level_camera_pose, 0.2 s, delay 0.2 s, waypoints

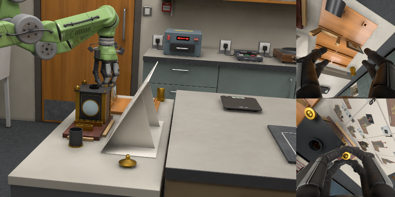R -149 352 1568, 0 100 -1, 72 0 -69, 0, tips 19 -3 146, 18 6 146, -18 5 145, -18 -4 145. L -155 372 1927, 19 98 6, -30 0 95, 93, tips 18 54 147, 18 -54 146, -18 -54 147, -18 54 147. Base. Camera 543, 1 25 97, 100 -6 0
R463588642500600499572500431000t500500500i500500500m500500500r500500500 L461593732519598506470500595093t500500500i500500500m500500500r500500500 B500500500

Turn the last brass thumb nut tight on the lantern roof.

R463589645500600500575500434000t500529480i500459468m500461469r500540469 B500501500
